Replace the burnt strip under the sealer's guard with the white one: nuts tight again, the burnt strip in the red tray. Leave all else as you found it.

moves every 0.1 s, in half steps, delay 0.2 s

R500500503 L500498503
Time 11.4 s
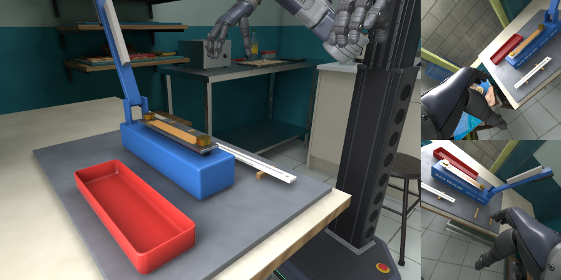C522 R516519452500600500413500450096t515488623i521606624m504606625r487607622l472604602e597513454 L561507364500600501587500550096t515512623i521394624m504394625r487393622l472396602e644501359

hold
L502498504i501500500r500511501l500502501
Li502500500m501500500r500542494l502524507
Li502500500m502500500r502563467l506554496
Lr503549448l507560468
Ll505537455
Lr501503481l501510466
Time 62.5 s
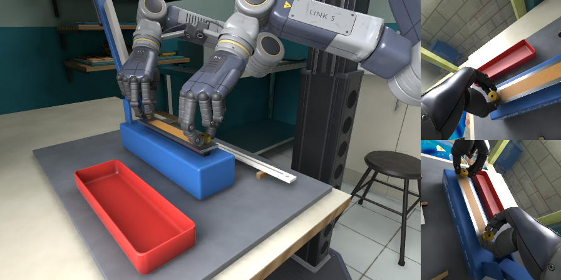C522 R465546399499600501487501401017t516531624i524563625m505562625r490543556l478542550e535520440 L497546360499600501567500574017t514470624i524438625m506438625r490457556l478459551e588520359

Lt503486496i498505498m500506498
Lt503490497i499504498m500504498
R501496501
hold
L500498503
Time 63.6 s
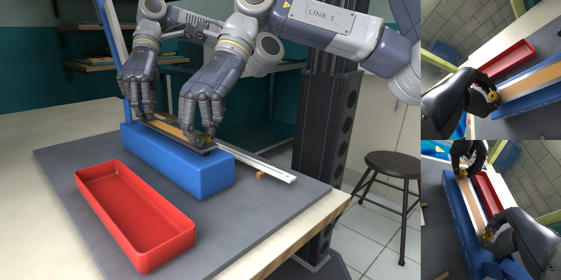C522 R465546398500600500478500402019t515529624i524563625m506563625r490543556l478542550e537520441 L497546360500600501572499569019t515471624i524437625m506438625r490457556l478459551e589519358

R503498503501602501500t501498500i500504500m500504500e582482509 L503500503501602501500t500503500i500496500m500496500
R501498501501602501500t501498500i500504500m500504500 L503500500500602500500
R501500501501600501500 L500498500500600500500i500498500m500497500r500501502l500501502
R499502501501598501500m500502500r500499501l500500501 L500498500501596501500t500501500i500498500m500497500r500502504l500501503
R500502503501598501500t500499500i500501500r500498504l500498504 L499498501501596501500m501498500r500503505
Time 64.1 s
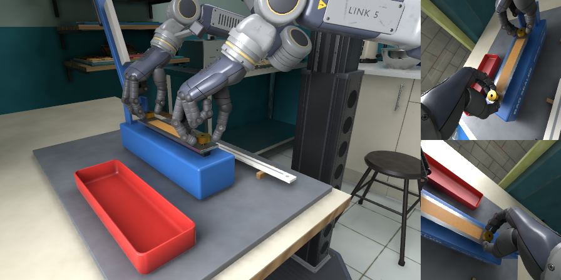C522 R465546398501600500410501456027t515526624i524568625m506568625r490543556l478542550e556514441 L497546360501600500599499485027t515475624i524433625m506433625r490457556l478459551e598508347

R500500503500598500500l501497504 L499498504501600501500r500501506l501501505
R500498503501602501500t500499500r500499506l500499503 L499498504501604501500i500499500
R497498503501606501500i499501500l500500502 L499498504501606501500r500500504l500500503e408456487
R497498503501610501500r500500504l500500502 L499498504500610503500l500500502
R499498504500612500500e420440436 L499498504499610501500r500500502
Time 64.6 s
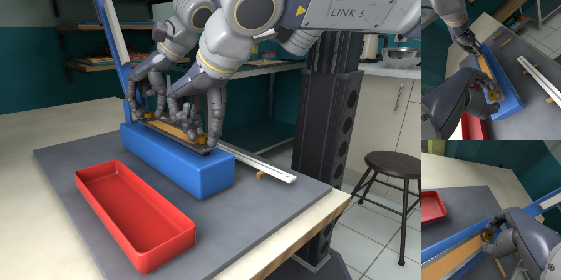C522 R465546398500600500412500548029t515525624i524569625m506569626r490541562l478540555e554503429 L497547360501600501546500411029t515475624i524431625m506431625r490459564l479460558e581498342

R499498504500610500500r500500502l501500502 L500498506500610500500
R499498504500610500500 L502498504500610500500t500501500l500501501
R500498506500610500500l500500502e386444467 L502498504499610501500e399454543
R502498504497608500500r500499501l500500502 L502498504499608501500
R502498504497590500500 L501498501499590499500
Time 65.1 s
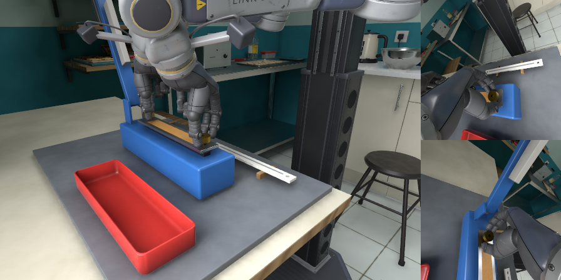C522 R465546398500600501497499600029t515525624i523569625m506569626r490541565l479540558e529488416 L497546360500600501446501416030t515476624i524431625m507431625r490459566l478461559e553485349

R502498504500550500500 L503498503499550499500
L504498501
R504500501499502499500
R504500501
hold
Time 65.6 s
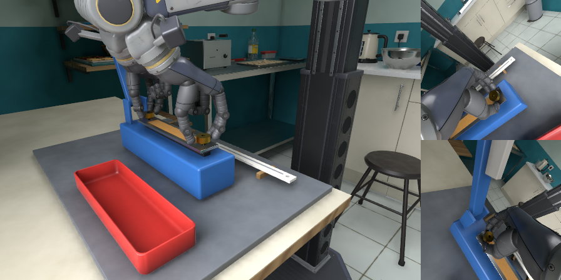C522 R465546398500600500538500592029t515525624i523569625m506569626r490540566l478540559e518483416 L497546360500600500416500445030t515476624i524431625m507431625r490459566l478461560e546482354

hold
hold
R502502504
hold
hold
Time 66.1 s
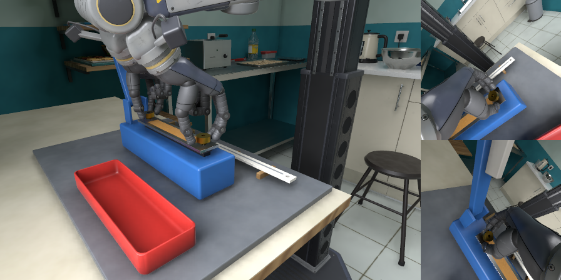C522 R465546398500600500538500592029t515525624i523569625m506569626r490540566l478540559e518483416 L497546360500600500417500445030t515476624i524431625m507431625r490459566l478461560e546482354

hold
Rt500502500i500498500m500497500 Lt500498500i500501500m500503500
Rt500505500i500495500m500494500 Lt500496500i500503500m500505500
Lm500505500
Rt500504500i500495500m500494500 Lt500496501i500503501m500505500
Rt500499500i500495500m500494500 Li500503501m500501500
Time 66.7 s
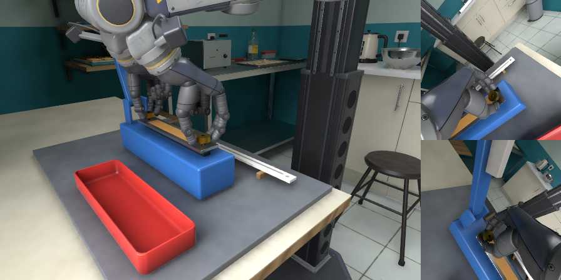C522 R465546398500600500538500592022t515528624i523565625m506564626r490540566l478540559e518483416 L497546360500600500417500445024t515473624i524433625m507435625r490459566l478461560e546482354

Ri500495500m500499499 Lt500496500i500504500
Rt500506498i500498499m500497498 Lt500500499i500506500
Rt501514496i499497498m499495497r500500497l501500498 Li499506499
Rt501516496i499496498m499493497 Lt500492498i499503499m500504499
Rt501513497r500500497l501500497 Lt501485497i499504498m499507498r500500497l501499498
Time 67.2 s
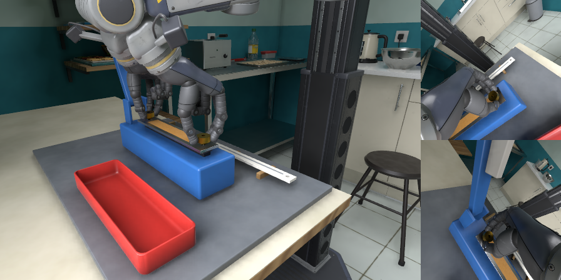C522 R465546398500600500538500592019t515528624i524563625m506562625r490540565l479540559e518483416 L497546360500600500417500445021t515472624i524438626m507435626r490459566l478461560e546482354

R502496504500498500500i499494499r500500497 L500498503500498500500t502483496i499506498m499508497
R502496504500478500500i499494498r500500497l500500498 L502498504500478500500r500500497l501499497
R502498504500452500500r500500497l500500498e538512500 L503498503500452500500t501486496i498507498r500500497
R503498503500424500500t501513497r500500497l500500498 L504498504500426500500i498508497l500500498e544514470
R503496503499404501500l500501498 L504498504499404501500r500500497l500500498
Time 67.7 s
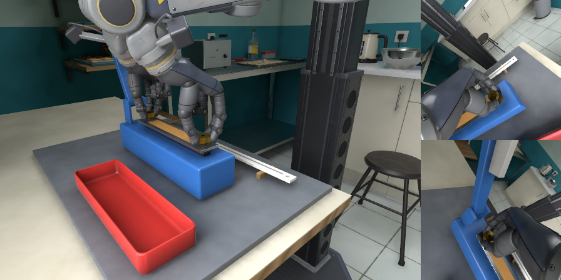C522 R465546398500600500521500598018t515529624i523563625m506562625r490540561l479540555e522485416 L497546360501600500428501431017t515469624i524437626m506437625r490459562l479460556e548483352

R501496501499392501500i499493498r500501498l500501498 L503498503499392501500
R500496503500390500500t501514496r500501498l500501498e596552541 L502498504500390500500t502484495r500500497l500499498e601544466
R500496503501390501500t500516495i499491498m500492497l500501498 L502498504500390500500t503483495i498508498m500508497l500499498
R500496503501390501500r500501499e577546556 L500496503500390500500t503484495m500507497r500499498l500499498
R500496503500390500500i499491497 L500496503500390500500m500508497l500499498
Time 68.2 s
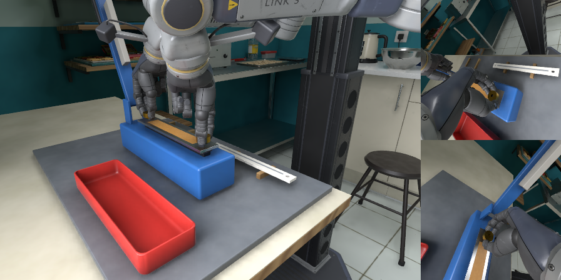C522 R465546398500600500431500572018t516530624i523563625m506562625r490541557l478541552e549498425 L497546360500600499517499401017t514469624i524438625m506437625r490459558l479459553e573494342

R502496504500392500500r499501499 L500496503500392500500t503485495m500507497r499499499e592536507
R502496504500398500500 L502496504500398500500t503483495i498509497m500508497r499499499e574540518
R500496503500402500500 L502496504500402500500i498510497e555550532
R500496503499404501500r500502499 L500496503500404500500r500499499
R500494503499404501500 L500496503500404500500r500499499
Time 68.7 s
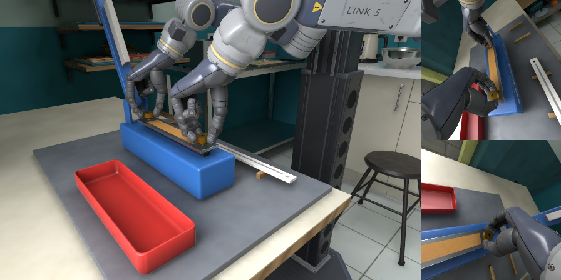C522 R465546398501600501402501482017t516530624i523563625m506562625r490542556l478542551e560508437 L497546360501600500592499460017t514469624i524437626m505437625r490458557l478458551e596506345

R500494503500402500500 L499496504499402501500
R501494501499396499500 L500496503499396501500
R501494501499396499500e412520486 L500494503499396499500
R500494503499410499500 L500494503499410499500
R500498503499434499500 L500500500499432499500
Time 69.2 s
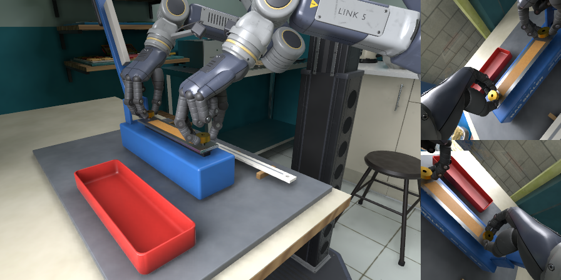C522 R465545398499600501456501410017t515530624i523563625m506562625r490543556l478542551e544518440 L497545360500600501587500550017t515469624i524437626m505437625r490457556l478458551e593518356

R501500501499464499500 L501502501499464499500
R503500503
hold
Lt502486495i499508497m501506497
R501496501 L501498501t501488497i499507498m501505498
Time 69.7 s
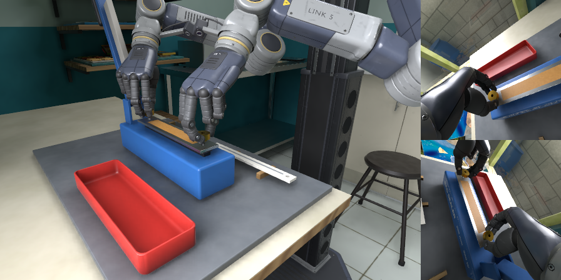C522 R465545399499600500487500401017t515530624i523563625m506562625r490543556l478542551e536518438 L497545360499600500567500574017t515469624i524438626m505437625r490457556l478458551e587520360

R500486503 L501486501e493490487
R504474504 L503476500
R521470509501504499500 L512472490
R543474519501508499500e536500509 L526472475
R567484528500514500500e563512532 L544480453500502500500
